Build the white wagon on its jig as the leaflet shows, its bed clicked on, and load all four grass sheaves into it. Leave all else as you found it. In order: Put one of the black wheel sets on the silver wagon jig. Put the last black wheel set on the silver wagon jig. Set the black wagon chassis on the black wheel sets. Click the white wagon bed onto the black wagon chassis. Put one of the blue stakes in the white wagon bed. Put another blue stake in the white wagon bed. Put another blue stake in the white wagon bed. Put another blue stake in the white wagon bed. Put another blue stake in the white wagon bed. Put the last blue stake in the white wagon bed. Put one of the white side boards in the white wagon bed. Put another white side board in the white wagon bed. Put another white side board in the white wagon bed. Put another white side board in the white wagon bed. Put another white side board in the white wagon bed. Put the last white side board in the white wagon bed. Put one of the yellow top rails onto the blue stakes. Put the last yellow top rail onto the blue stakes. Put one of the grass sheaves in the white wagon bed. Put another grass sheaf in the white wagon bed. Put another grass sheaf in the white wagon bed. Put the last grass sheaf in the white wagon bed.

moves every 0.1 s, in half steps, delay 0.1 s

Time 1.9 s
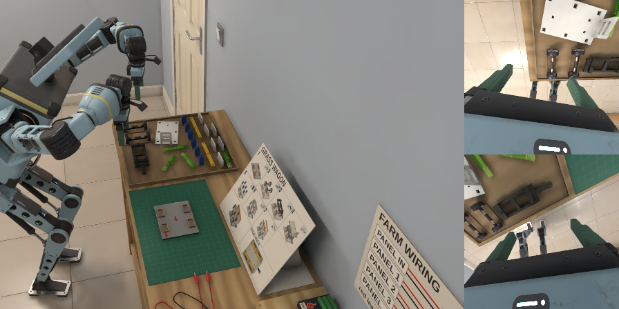C537 R409769628500600500503500400110e373729562 L411768712500600500504500400110e373725778

hold
R500496500e504506499 L500496500e503508503
R500486500e511514500 L500486500e511514500
R500472500e516514502 L500472500e513510499
R499460501e515504505 L500460500e513500496
R499452501e513494507 L500450500e509490495
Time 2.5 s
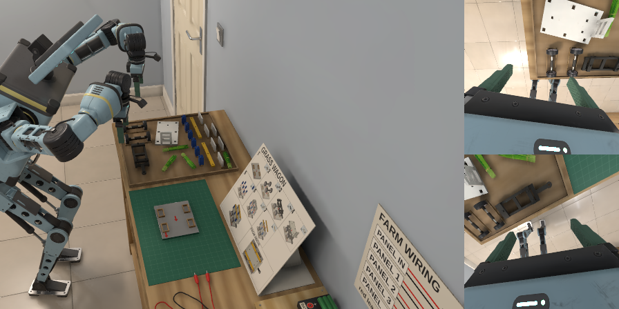C537 R409766628500600500503500400110e375731562 L411764712500600500505500400110e375727778

R500452500500500497500e510488507 L499452499500500497500e507484493
R500454500e507482507 L497456500e504480496
R500454500e504474507 L500454500e502474493
R500460500e501476507 L500460500e502474493
R500464500e501478507 L500464500e500476494
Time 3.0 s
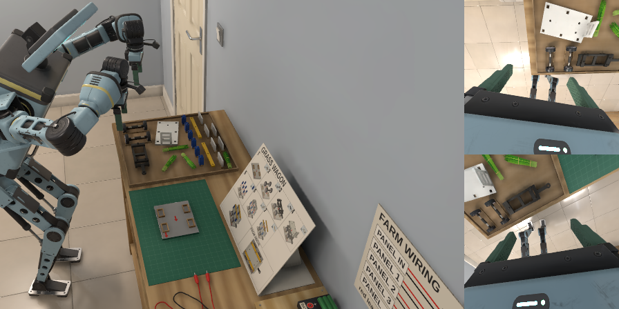C537 R408752628502600500503500400110e378726564 L411750712502600500505500400110e376722776

R499468501e500478506 L500468500e499476496
R499472501e498478504 L500470500e499476496
R500466500e498474504 L500466500e499474496
R500458500e497470506 L500458500e496468496
R500458500e494466505 L500458500e495464494
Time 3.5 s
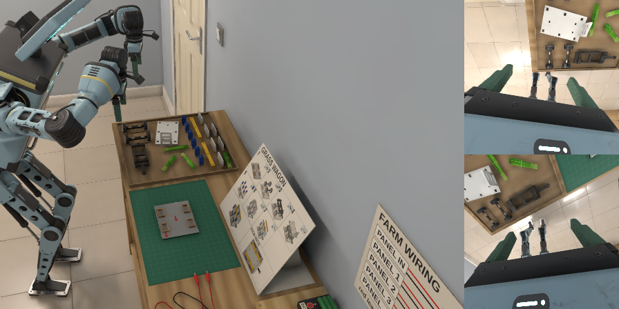C537 R408742628502600500503500400110e378720566 L411741712501600500505500400110e376715775

R500462500e494470505 L499462499e493468493
R500462500e494472508 L499464499e493470493
R500466500e491472508 L500466500e490470493
R503478500e489474505 L501478501e489474494
R503492500500500503500e490484504 L504492502500500503500e492488494
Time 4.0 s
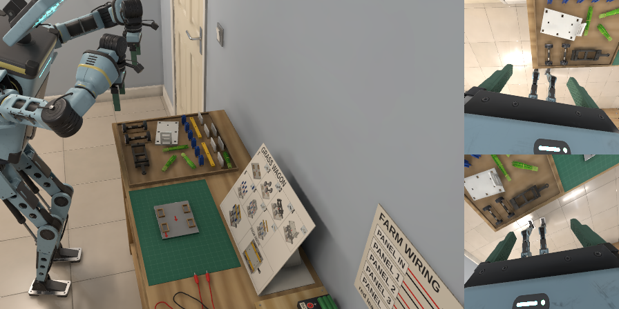C537 R408731628501600500503500400110e376711568 L411729712501600500504500400110e374706773

R503504500 L503506500e500506494
hold
R500500500
hold
hold
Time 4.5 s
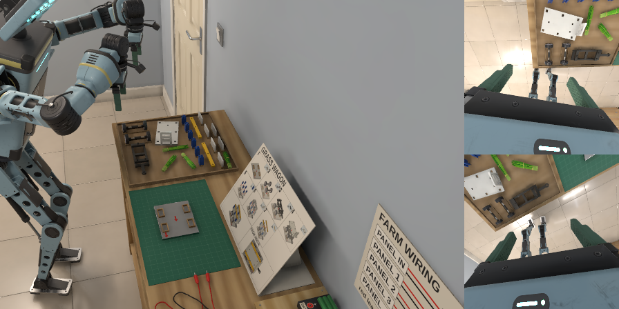C537 R409731628500600500503500400110e375710568 L411730712500600500505500400110e373705772

L500498500
B502497497
B504493494
B507489490
B509485487
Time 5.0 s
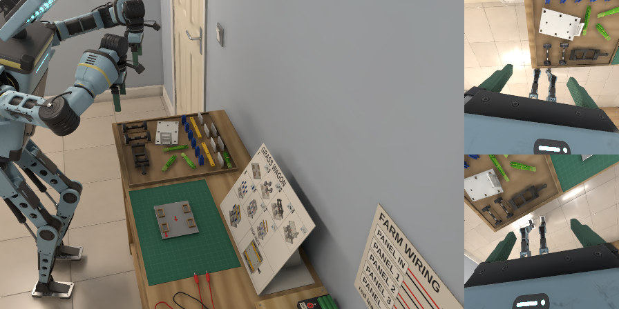C537 R409731625500600500502500400110e375710566 L413730710500600500503500400110e375705770

B511481484
B513478481
B515475477
B516471475
B518469473
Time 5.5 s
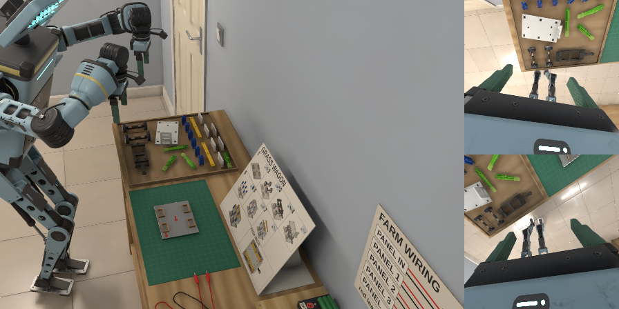C537 R413731605500600500494500400110e374710550 L422729689500600500496500400110e388705753

B519467471
B520465469
R500500500 B521463468
B522462467
B522462467
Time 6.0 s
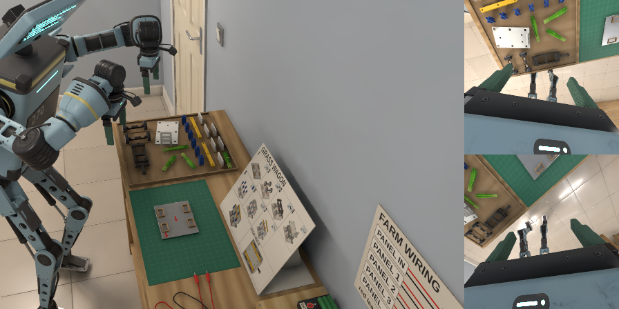C537 R415731572500600500483500401110e370710523 L434729654500600500484500401110e407705723

B521463467
B521463467
B521463467
B521464468
B520466470
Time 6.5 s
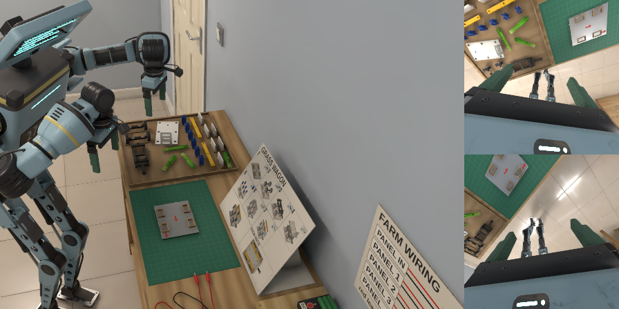C537 R413731536500600500470500405110e362710493 L443729615500600500472500404110e425705687

B518468472
B517470474
B515473477
B514476479
B512480482
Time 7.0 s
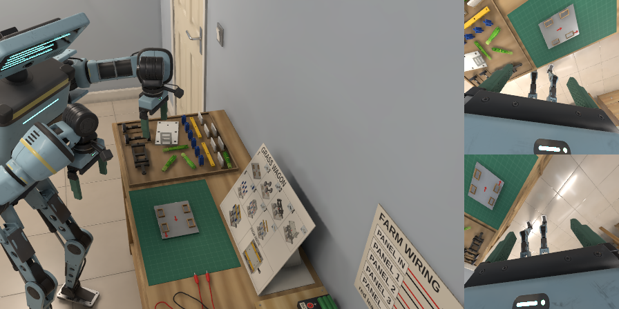C537 R408731508500600500461500408110e353709470 L446729583500600500462500407110e436705655

B510484485
B508487488
B506491492
B503495496
hold
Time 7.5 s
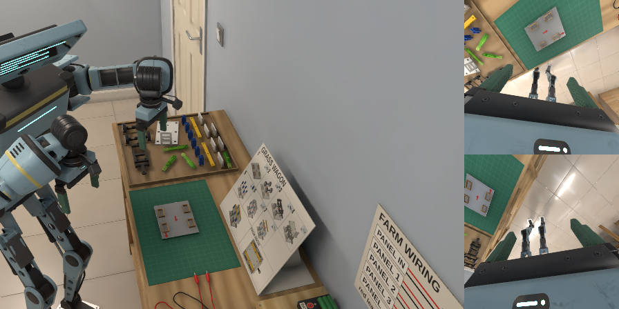C537 R405731495500600500457500410110e348710458 L446729568500600500458500409110e440705639

hold
hold
hold
hold
hold
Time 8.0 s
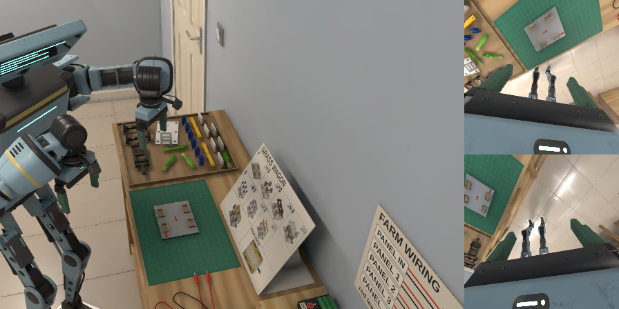C537 R405731495500600500456500410110e347709458 L446729569500600500458500409110e440705639

L497500500499500501500
L496500498497498503500
L493500496494496505500
L487502493491494508500e500500511
L485502493488492511500e500498517
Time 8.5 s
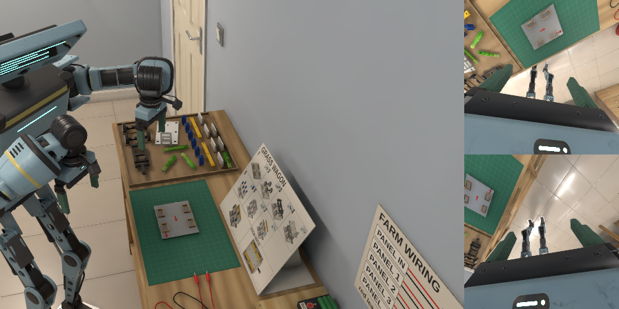C537 R405731495500600500456500410110e347709458 L445730568497600497460496409110e440706639

L480498491485488514500e501500518
L476498487484486518500e501502518
L472494485482484519500e499502523
L469490485481482524500e499502525
L464488485479480528500e499506528
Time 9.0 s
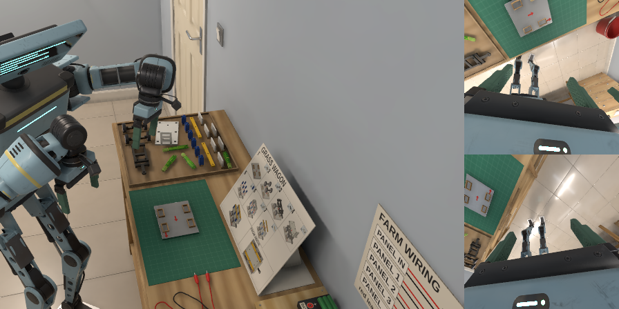C537 R405731495500600500456500410110e347709458 L438729564483597481474477406110e440706644

L461482485479478533500e499506531
L459472483478474538500e498504535
L458468482479470542500e496506540
L458456485479468548500e495506541
L461448488480468552500e493508542
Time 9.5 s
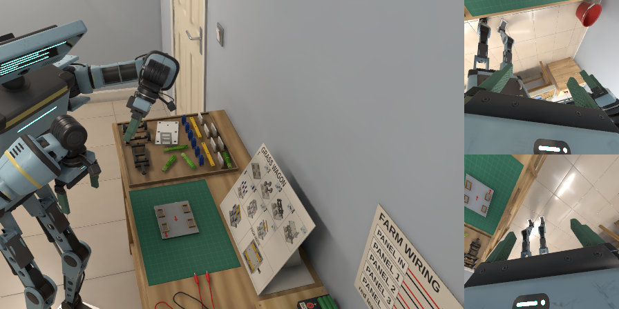C537 R405731495500600500456500410110e347710458 L427722560460580456510456411110e440707653

L465442489481466559500e492510544
L471432489483464563500e490508545
L480426494485462569500e489510546
L493420498487462573500e486510549
L506416503488462577500e483508552
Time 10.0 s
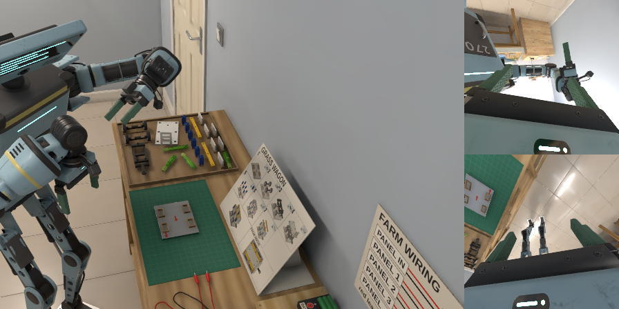C537 R405731495500600500456500410110e347710458 L419703557444541428564466431110e437709666

L520418509491462583500e482510550
L536420515491460586500e477510555
L553424524492460587500e473510559
L568436532493462592500e472510554
L580448538490462595500e467508556
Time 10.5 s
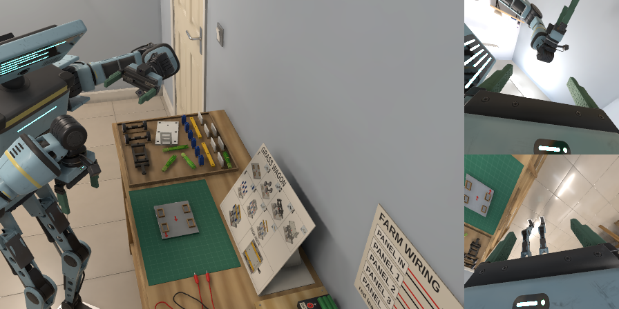C537 R405731495500600500456500410110e347709458 L427683560459498409589520459110e432711681

L588462546489462596500e463506557
L596480555487464597500
L600496565486464599500
L600514574486464599500
L595534580483464599500
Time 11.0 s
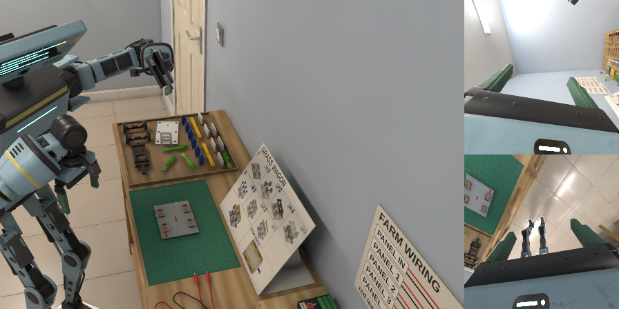C537 R405731495500600500456500410110e347710458 L454675576516472405538590480110e422713696

L587554586482462597500
L574572590480462596500
L560586595479460594500
L543600597479458591500
L523610597481458587500
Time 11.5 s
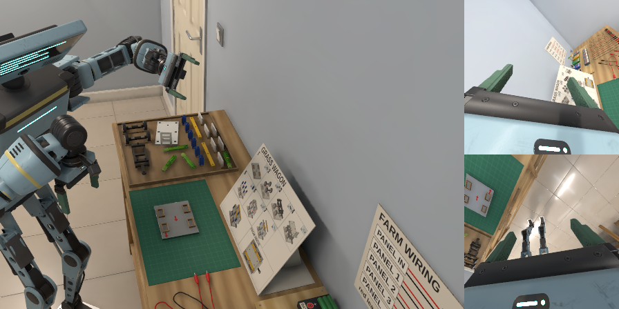C537 R405731495500600500456500410110e347710458 L475694601566496425461584461110e409716709

L506616596482458586500
L487620597482456583500
L470622597484454579500
L455624598487452576500e447514525
L442622602489452573500e444520523
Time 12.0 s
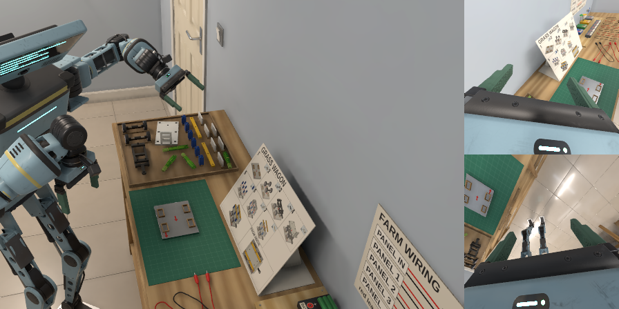C537 R405731495500600500456500410110e347710458 L472727629576545453438529427110e393718718

L429618603492450571500
L419608601495448565500
L411602595498450559500
L410584585499454554500e439508511
L409570575500458550500e442506508
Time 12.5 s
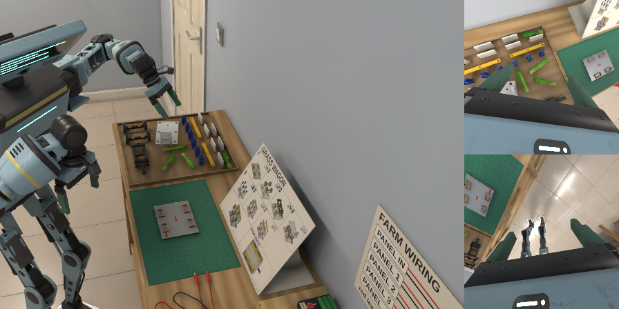C537 R405731495500600500456500410110e347710458 L451757656551584481474494404110e375722724

L412558567503460544500e446500507
L414546557505464540500e452498504
L420534546503468535500e456498503
L427528539503472533500e465498500
L435522531503476527500e469498499
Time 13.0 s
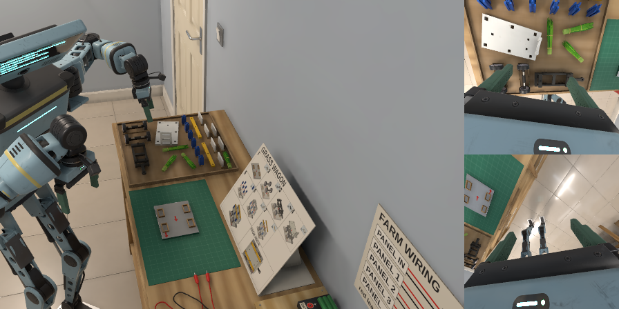C537 R405731495500600500456500410110e347709458 L426771672519598495512493401110e360722726

L446516524504480521500e472496499
L454512519504484518500e480496499
L463508513502488514500e484498498
L474504511501492510500e487498498
L486502505501496507500
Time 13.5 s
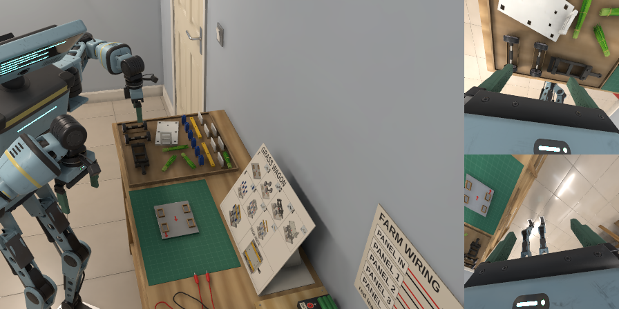C537 R405731495500600500456500410110e347709458 L413774678502600500529499404110e352722726

L496500501500498503500
hold
hold
L500506500500500500460
L500516500500500500460
L500534503500500500460
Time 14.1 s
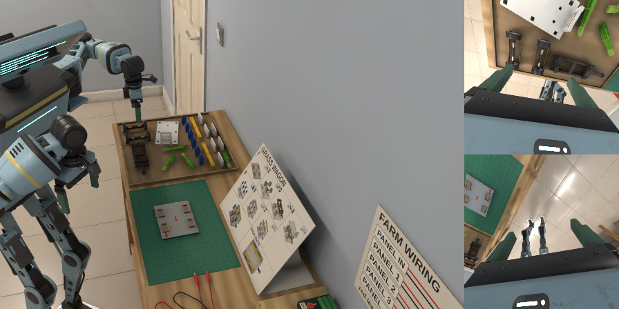C537 R405731495500600500456500410110e347710458 L412774678500600500530500405110e351721726

L500552503500500500460e500502500
L499564501500500500460e503504500
L499564501500500500461e508502500
L499556501e511500500
L500544500e510502502
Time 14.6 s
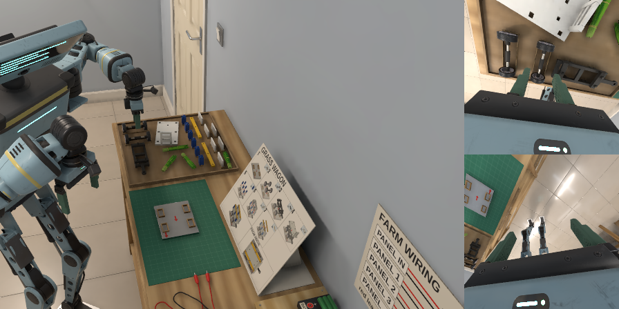C537 R405731495500600500456500410110e347710458 L412789679499600500530500405038e352722726

L500528500
L500512500
L500504500
hold
hold
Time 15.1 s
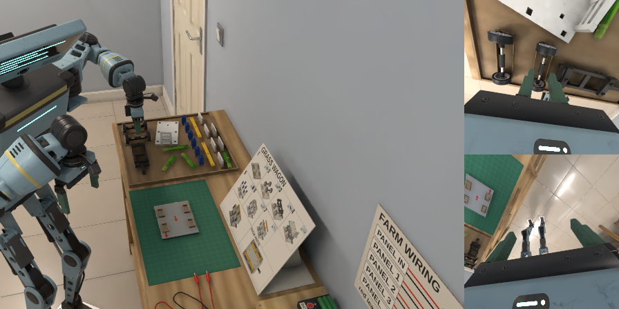C537 R405731495500600500456500410110e347709458 L412796679500600500530500405028e354722726

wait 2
L500506500
L500512500501500499500
L497526500
L497538500
L499540501
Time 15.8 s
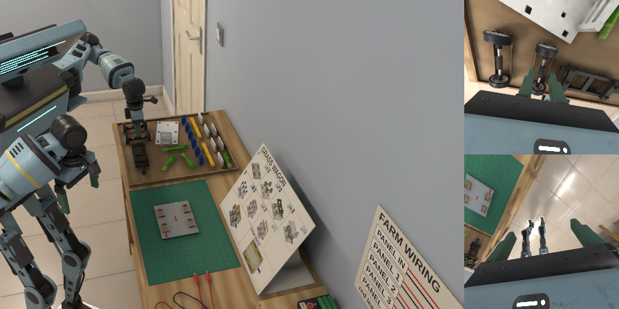C537 R405731495500600500456500410110e347709458 L411800679500600501530500405028e355721726

L500534500499502499500e507510499
L499522499e506508497
L500510500e504502499
hold
hold
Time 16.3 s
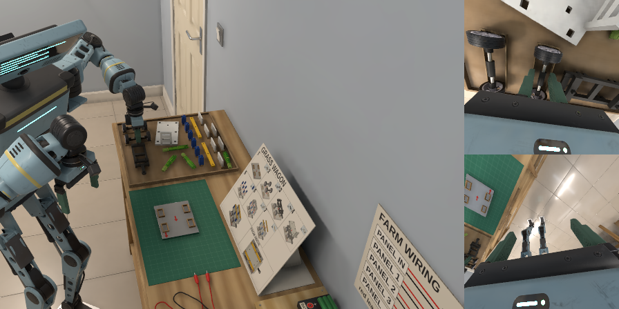C537 R405731495500600500456500410110e347709458 L411807679501600500529500404028e358722726

L500500500500500500472
hold
hold
hold
hold
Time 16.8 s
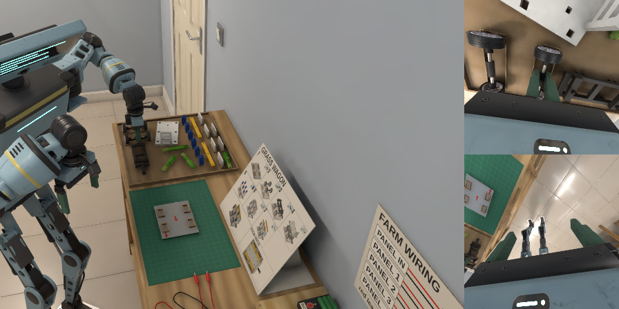C537 R405731495500600500456500410110e347709458 L411807679501600500529500404011e358722726

L500496500
L500490500
L500476497
L503462492
L516452474
